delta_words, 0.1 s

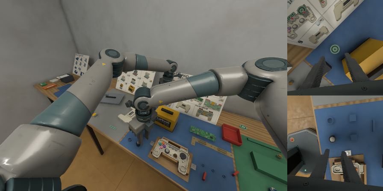R 1 464 279, 0 100 0, 73 0 69, 33. L 156 440 572, 0 100 -1, 39 -1 -92, 55. Base. Camera 545, 0 56 83, 100 0 0

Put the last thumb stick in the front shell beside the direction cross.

R left 37 down 2 away 12 tipaway 0 L down 40 away 1 tipaway 1 B500500500
